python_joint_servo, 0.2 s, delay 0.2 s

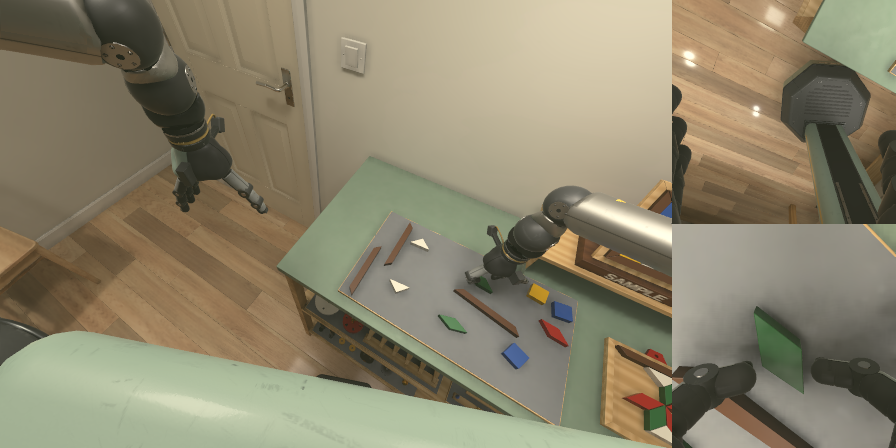R joints 70 54 -95 93 -69 -13 -162, 496 -333 38, 1 0 -100, 32 -95 0, 33, tips 0 -26 129, 23 102 130, 0 24 131, -23 101 131. L joints -31 134 33 128 -61 25 -112, 427 287 321, 0 0 -100, 0 -100 0, 126, tips 0 76 145, 23 -74 147, 0 -74 147, -23 -74 147. Torso joints 866. Base. Camera 126 12 732, 57 10 -82, 17 -99 0
right.servo_j([1.225, 0.943, -1.654, 1.621, -1.203, -0.222, -2.821])
right.gripper.move(0.033)
right.move_thumb(0.000, -0.026, 0.129)
right.move_index(0.023, 0.102, 0.130)
right.move_middle(0.000, 0.024, 0.131)
right.move_ring(-0.023, 0.101, 0.131)
left.servo_j([-0.538, 2.342, 0.579, 2.229, -1.066, 0.430, -1.946])
left.gripper.move(0.126)
left.move_thumb(0.000, 0.076, 0.145)
left.move_index(0.023, -0.074, 0.147)
left.move_middle(0.000, -0.074, 0.147)
left.move_ring(-0.023, -0.074, 0.147)
torso.move(0.866)
base.move(0.000, 0.000, 0.000)

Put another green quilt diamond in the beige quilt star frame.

right.servo_j([1.200, 0.926, -1.663, 1.588, -1.173, -0.228, -2.839])
right.move_ring(-0.023, 0.102, 0.129)
